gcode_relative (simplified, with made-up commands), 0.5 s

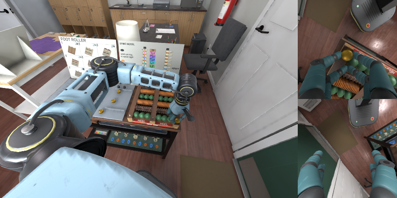R 316 -302 263, 0 0 -100, 16 99 0, 112, tips 19 -66 131, 19 66 131, -19 66 131, -19 -66 131. L 435 84 72, -1 0 -100, -80 60 1, 19, tips 19 17 130, 19 -18 131, -19 -6 127, -19 6 127. Base. Head 33 49. Camera 118 41 549, 55 36 -75, 55 -84 0

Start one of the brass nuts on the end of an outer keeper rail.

T2 G91 G1 X0.0 Y0.5 Z-0.9 A0.0 B0.0 C0.0 S29.7
T2 M100 (thumb) 0.1 19.0 4.8
T2 M100 (index) 0.0 -26.2 7.9
T2 M100 (middle) 0.0 -15.9 4.9
T2 M100 (ring) 0.0 15.3 4.9
